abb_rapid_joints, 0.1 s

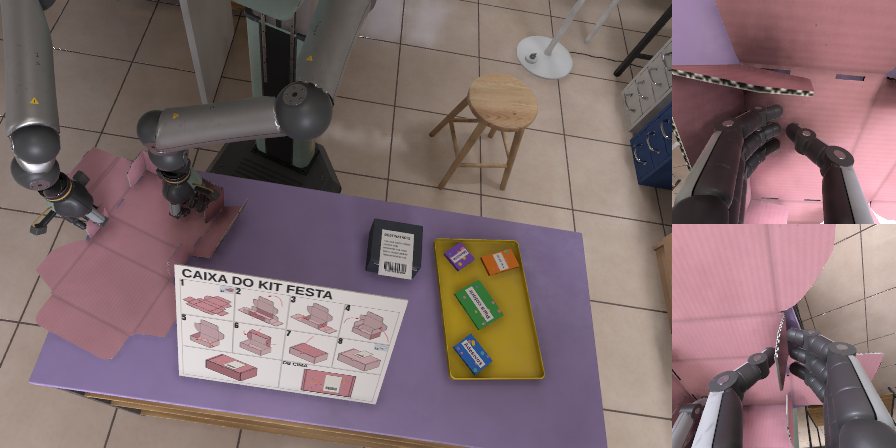R joints 91 5 -126 50 -64 29 -129, 640 -113 873, -10 4 -99, -3 -100 -4, 12, tips 0 -16 145, 23 12 147, 0 14 146, -23 13 146. L joints 83 15 -108 88 -70 -6 -18, 504 46 841, 0 0 -100, 100 -2 0, 4, tips 0 11 145, 23 -10 147, 0 -11 147, -23 -10 147. Torso joints 786. Base. Camera 907 504 1899, -44 -10 -89, -41 91 10
T_ROB_R: MoveAbsJ [91.0,4.9,-125.9,49.8,-63.8,28.6,-129.1], vmax, fine, tool0;
T_ROB_R: g_MoveTo 11.7;
T_ROB_R: Set_thumb [0.0,-15.7,144.8];
T_ROB_R: Set_index [23.0,12.0,146.6];
T_ROB_R: Set_middle [0.0,13.7,146.5];
T_ROB_R: Set_ring [-23.0,12.6,146.5];
T_ROB_L: MoveAbsJ [83.0,14.6,-107.6,87.5,-70.4,-6.3,-18.1], vmax, fine, tool0;
T_ROB_L: g_MoveTo 4.1;
T_ROB_L: Set_thumb [0.0,10.9,144.9];
T_ROB_L: Set_index [23.0,-10.2,146.6];
T_ROB_L: Set_middle [0.0,-10.9,146.9];
T_ROB_L: Set_ring [-23.0,-10.3,146.9];
Set_torso [786.0];
Set_base [0.0,0.0,0.0];

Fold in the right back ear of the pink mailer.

T_ROB_R: MoveAbsJ [91.0,4.6,-126.1,49.4,-63.9,28.8,-129.2], vmax, fine, tool0;
T_ROB_R: g_MoveTo 3.4;
T_ROB_R: Set_thumb [0.0,-11.1,144.7];
T_ROB_R: Set_index [23.0,7.1,146.6];
T_ROB_R: Set_middle [0.0,9.1,146.4];
T_ROB_R: Set_ring [-23.0,7.5,146.4];
T_ROB_L: MoveAbsJ [82.3,14.1,-108.3,86.5,-69.9,-6.6,-18.8], vmax, fine, tool0;
T_ROB_L: g_MoveTo 12.0;
T_ROB_L: Set_thumb [0.0,17.8,147.5];
T_ROB_L: Set_index [23.0,-10.5,146.5];
T_ROB_L: Set_middle [0.0,-11.8,147.9];
T_ROB_L: Set_ring [-23.0,-16.9,149.3];
